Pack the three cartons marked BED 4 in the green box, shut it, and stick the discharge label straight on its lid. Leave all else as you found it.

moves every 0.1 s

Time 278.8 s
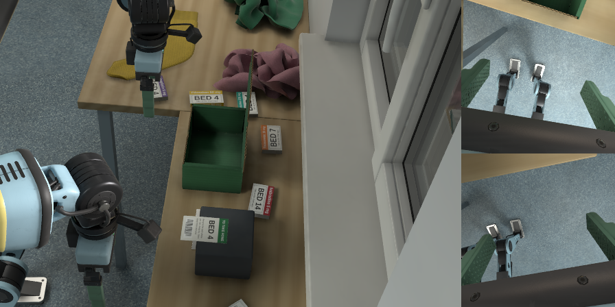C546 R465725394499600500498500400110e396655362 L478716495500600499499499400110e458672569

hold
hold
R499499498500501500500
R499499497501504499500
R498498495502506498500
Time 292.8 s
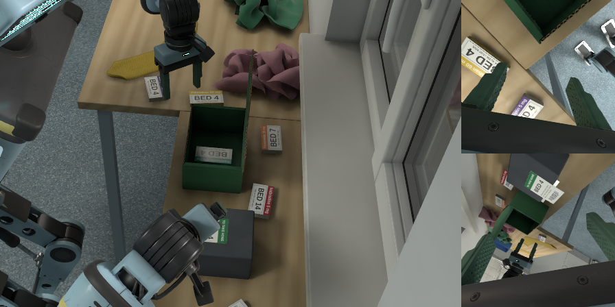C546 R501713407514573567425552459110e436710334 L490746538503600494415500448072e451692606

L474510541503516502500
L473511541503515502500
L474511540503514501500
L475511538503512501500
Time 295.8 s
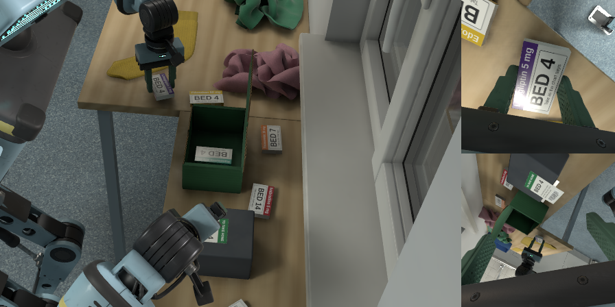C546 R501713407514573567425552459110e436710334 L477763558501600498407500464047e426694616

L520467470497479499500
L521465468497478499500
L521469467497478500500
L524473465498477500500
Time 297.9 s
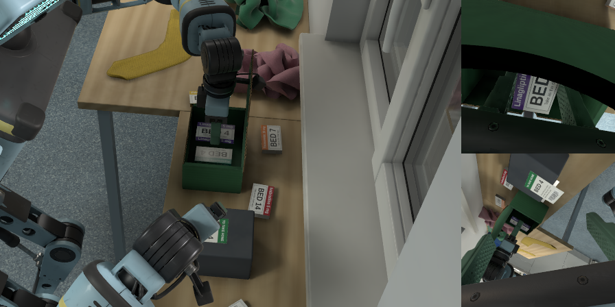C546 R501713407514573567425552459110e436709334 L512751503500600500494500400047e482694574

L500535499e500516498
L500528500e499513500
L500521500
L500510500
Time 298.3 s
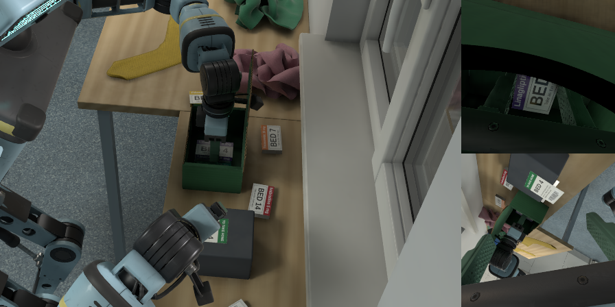C546 R501713407514573567425552459110e437710334 L512764503500600500494500400047e482700573

hold
L500500500
hold
L500500500500500500525
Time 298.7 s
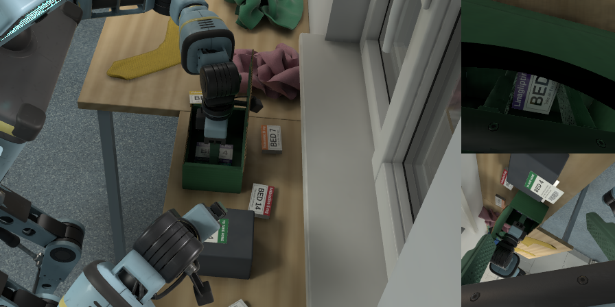C546 R501713407514573567425552459110e437710334 L512765503500600500494500400048e482700574

hold
hold
hold
L500497500
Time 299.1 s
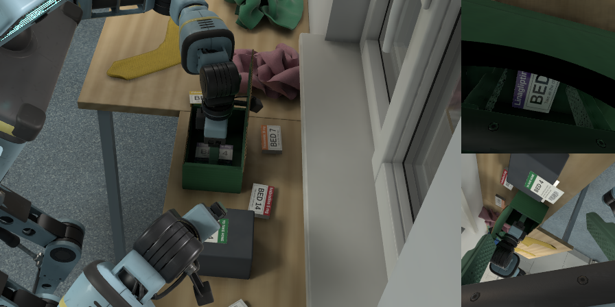C546 R501713407514573567425552459110e437710334 L512765503500600500494500400072e482700574

L498485502
L495470505499499499500
L494462513
L493462522500498500500
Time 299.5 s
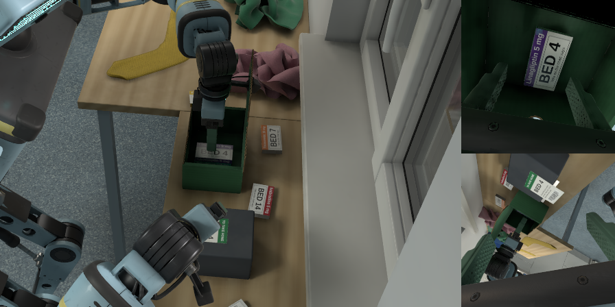C546 R501713407514573567425552459110e437710334 L510752507501600499495499400072e480695578

L493467532
L494476539500497500500e478486530
L494488544499496501500e472491534
L494496547499497501500
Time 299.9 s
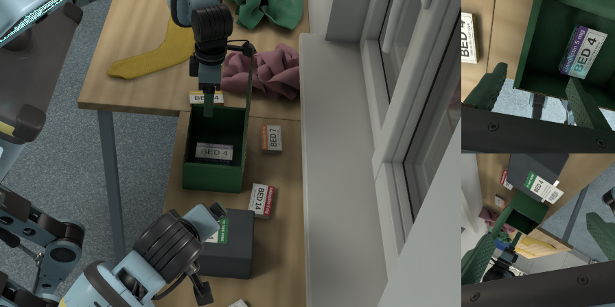C546 R501713407514573567425552459110e437710334 L507743524501600498500498400072e471690591

L495503548499497501500
L495508547499496501500
L495514544500496500500
L494519541502497500500
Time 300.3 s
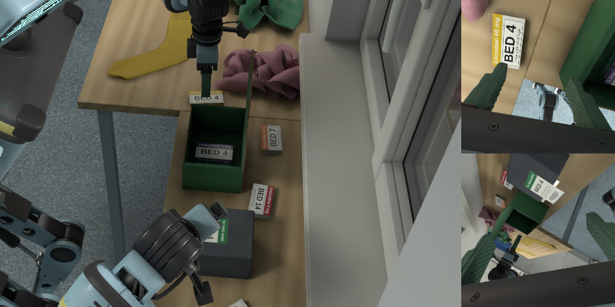C546 R501713407514573567425552459110e437710334 L505747544500600497505497400072e456692603

L495520535502497500500
L496518527502497500500
L498511515
hold
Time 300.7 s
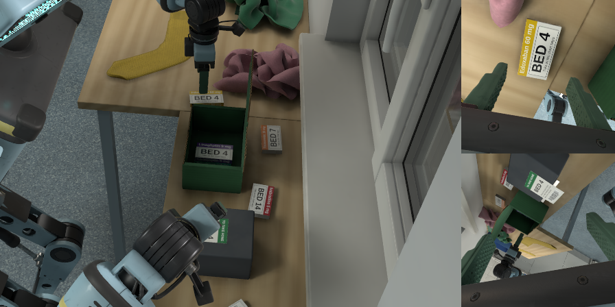C546 R501713407514573567425552459110e437710334 L503753554500600500508500400072e448694608

hold
hold
L503512501e503500498
L506524502500499500500e506503496
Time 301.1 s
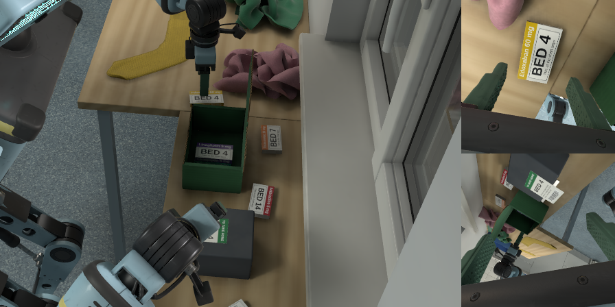C546 R501713407514573567425552459110e437710334 L504757554500600500508500400072e448694608

L507528503
L505526502500499500500
L504521501
L502516500
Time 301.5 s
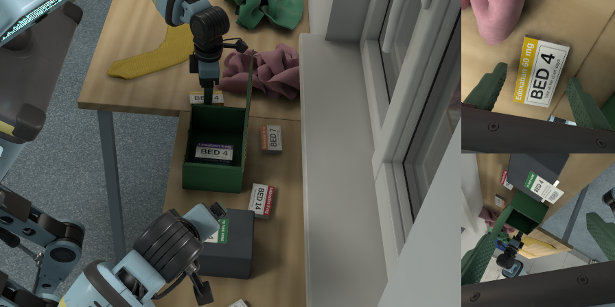C546 R501713407514573567425552459110e437710334 L506767555500600500509500400072e450697607

L501509500
hold
hold
hold
L500500500500500500473
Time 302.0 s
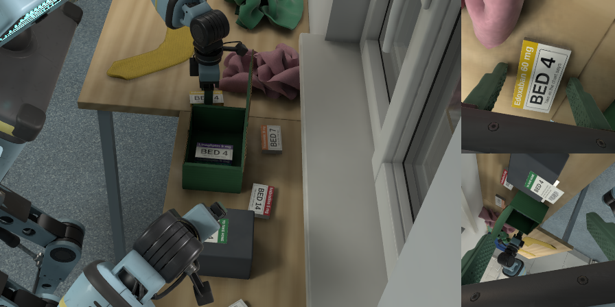C546 R501713407514573567425552459110e437710334 L506769555500600500509500400071e451698606

hold
hold
hold
L500500500500500500495
hold
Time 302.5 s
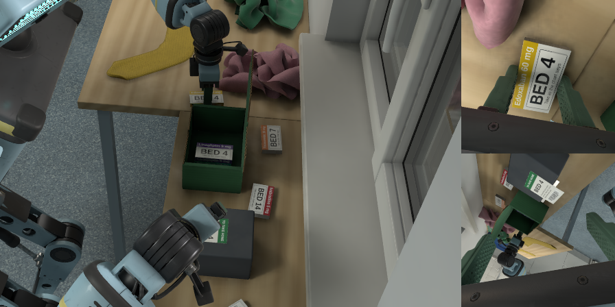C546 R501713407514573567425552459110e437710334 L506769555500600500509500400047e451698606

L501494497
L501483491499501500500
L502472484499503500500
L503464479499503501500
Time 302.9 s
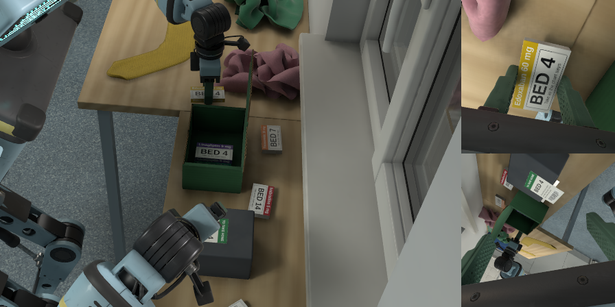C546 R501713407514573567425552459110e437710334 L507760550500600499507499400047e452696606

L504460475499504501500
L504461473498504501500e517487489
L504467469499504500500e521486485
L504476463500504500500e525489481
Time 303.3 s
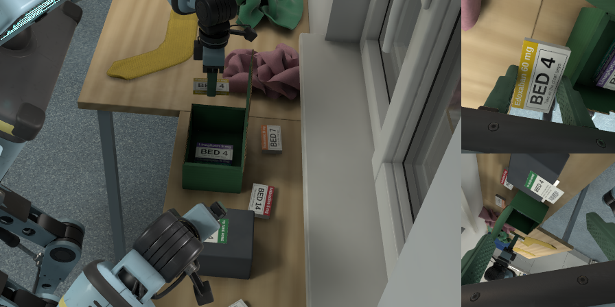C546 R501713407514573567425552459110e436709334 L509745537499600497501497400047e460691601

L504485457501504500500
L504493454501504499500
L504501453501504499500
L504506454501503499500
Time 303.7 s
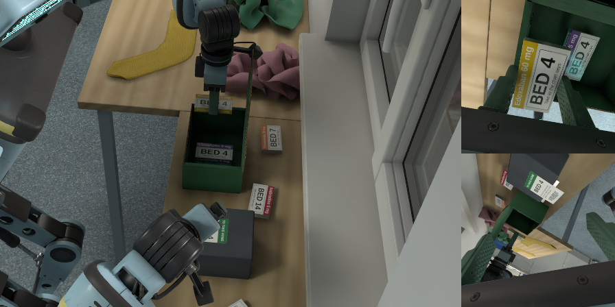C546 R501713407514573567425552459110e437710334 L510742517500600499495499400047e473690588

L504507457501503499500
L503507465501502500500e519500471
L502506477e512499480
L501503490
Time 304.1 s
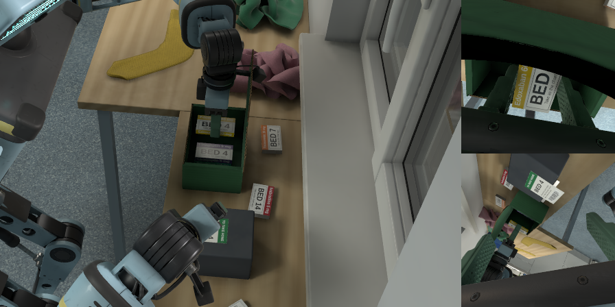C546 R501713407514573567425552459110e436709334 L512745504500600500493500400047e482690575

hold
hold
hold
hold
L500512499
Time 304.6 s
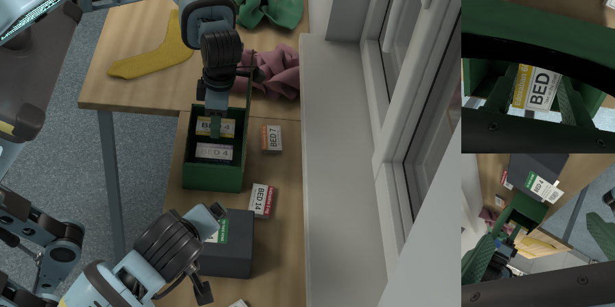C546 R501713407514573567425552459110e436709334 L512745504500600500493500400047e482691575

L500525498
L500530497
L501529497
L500524498500499500500
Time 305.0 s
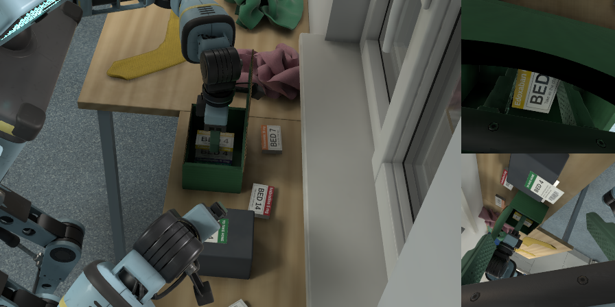C546 R501713407514573567425552459110e436709334 L512757503500600500493500400047e482697574

L500516499
L500508500
hold
hold
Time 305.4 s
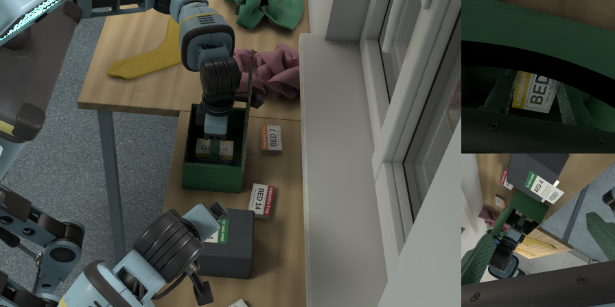C546 R501713407514573567425552459110e436709334 L512762503500600500494500400047e482699574

hold
R500500500500500500460 L500499500500500500515
R500500500500500500460
R500500500500500500460 L500500500
R500500500500500500468
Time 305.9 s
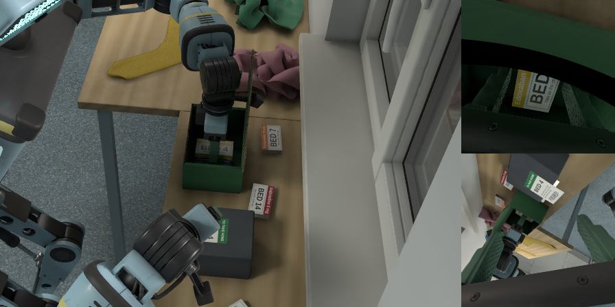C546 R501713407514573567425552459082e436709334 L512761503500600500494500400062e482699574

hold
hold
hold
hold
R504501506501501502500 L500492501498504499500
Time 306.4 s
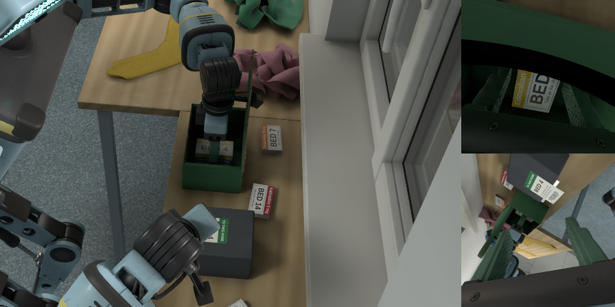C546 R501713407514573567425552459064e436709334 L512761503500600500494500400062e482699574

R511502515503503505500 L499478504495511498500e493488515
R517503524505505508500 L500465510492518496500e488483522
R521503530507506510500 L501457517491524495500e482482529
R522504532507507511500 L502455522491526495500e478484531
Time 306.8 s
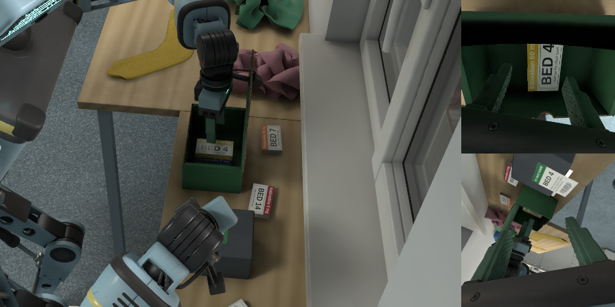C546 R506714415511570570418547466064e446713340 L512750506504600491474493404062e477693583

R523504533507507511500 L503455525491527495500e476487530
R524503533507507511500 L505455526491528495500e477488526
R524504533507507511500 L506456526492528494500
R524504532507507511500 L508457524492528492500
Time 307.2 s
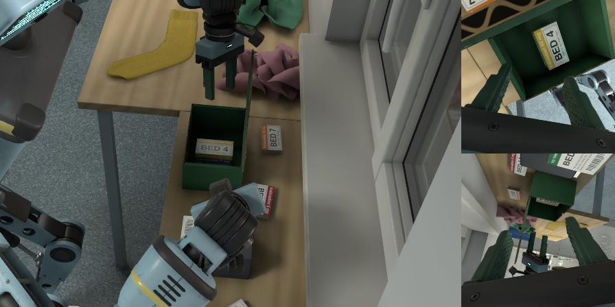C546 R518716431506563577407533481064e458717351 L514728518505596474433484428062e467688594

R523504532507507511500 L512459522491528492500
R523504532506508511500 L517461517490528491500
R524504533506508511500 L520465510490528490500
R524503532506508511500 L521469504490528490500
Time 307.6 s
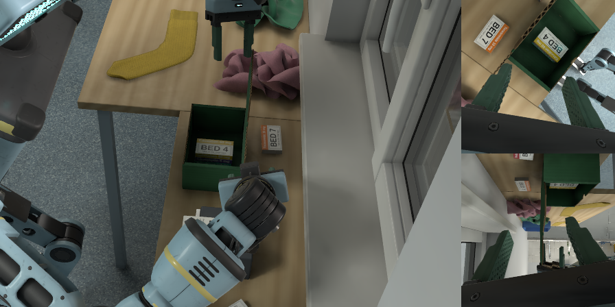C546 R528718445505557582402517494064e467719363 L521711526504591458408488464062e464686597

R524504531506508511500 L521472499489528490500e513496488
R521504528505507510500 L518475495489525491500e512495488
R517502524504506508500 L514479494491520492500
R511501516503504505500 L509486496494514494500
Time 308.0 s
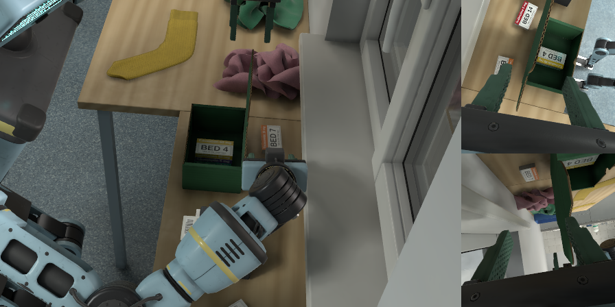C546 R538720458505551586400502505064e473720374 L529700525497583445400498501062e469684592

L504494498
hold
R500500499
hold
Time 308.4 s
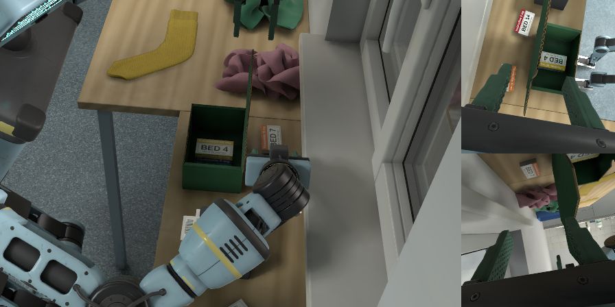C546 R539720459506550586400500506064e474720375 L530698524496582443400500507062e471684590

hold
L500514491500500500468
L499527481
L499535476
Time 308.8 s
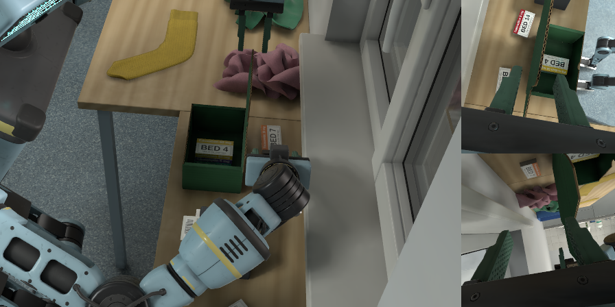C546 R539720459506550586400500506064e474720375 L529704520496582443400500507039e471687590

L499535476
L499531478
L499526482
L499515490e502502498
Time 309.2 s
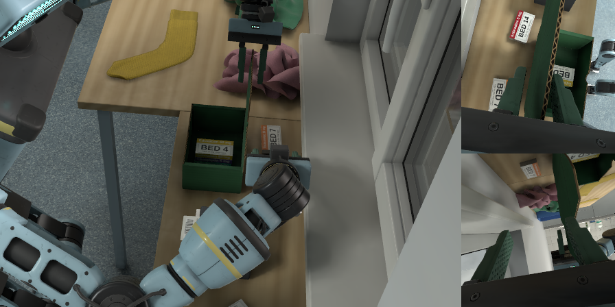C546 R539720459506550586400500506064e474720375 L529718510496582443400500507030e473694588

L500505497e500498500
hold
hold
hold
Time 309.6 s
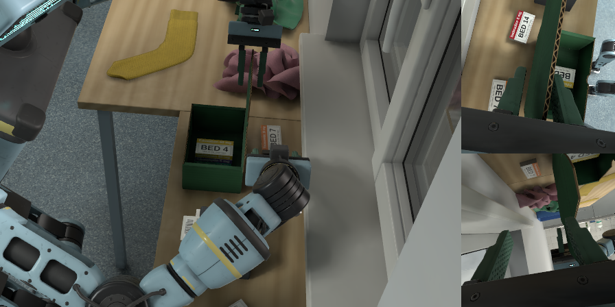C546 R539720459506550586400500506064e474720375 L529719510496582443400500507030e473693588

hold
R500514505 L500500500500500500470
R498527509
R494529510
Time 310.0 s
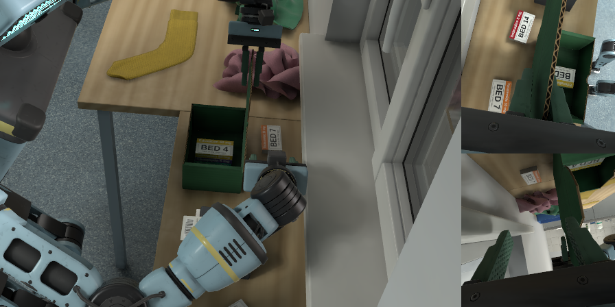C546 R538726461506550586400500506064e473723376 L529719510496582443400500507014e473693588

R488522509
R479513510
R473505513e491507490
R475500522
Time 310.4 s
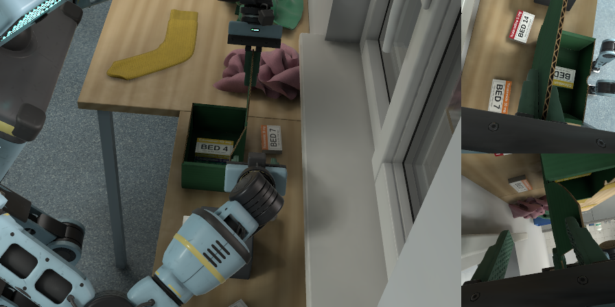C546 R529732467506550586400501507064e469728374 L529719510496582443400500507002e473693588

R482499531
R491498538
R498498540
R502498536 L499500499
